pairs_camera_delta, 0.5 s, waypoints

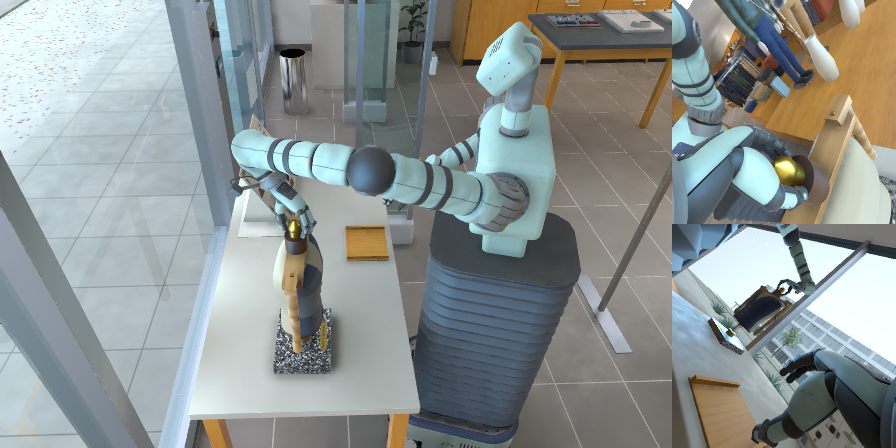R 197 -64 1669, -52 83 21, -64 -21 -74, 64, tips 13 1 105, 20 78 105, 5 78 105. L -94 12 1114, 1 77 64, -91 -26 33, 37, tips 13 -15 104, 20 -64 106, 6 -64 106. Base. Camera 1142, -1 -77 -64

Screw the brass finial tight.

R: position x=+0 y=+0 z=-1 rotation rx=+0.0 ry=-0.1 rz=+0.1 grip=+1 thumb thumb_x=+0 thumb_y=+0 thumb_z=+0 index index_x=+0 index_y=+0 index_z=+0 middle middle_x=+0 middle_y=+1 middle_z=+0 | L: position x=+1 y=+1 z=-1 rotation rx=-0.4 ry=-45.8 rz=-38.0 grip=+1 thumb thumb_x=+0 thumb_y=+0 thumb_z=+0 index index_x=+0 index_y=-1 index_z=+0 middle middle_x=+0 middle_y=+0 middle_z=+0 | base forward=+0 left=+0 turn_left=+0.0
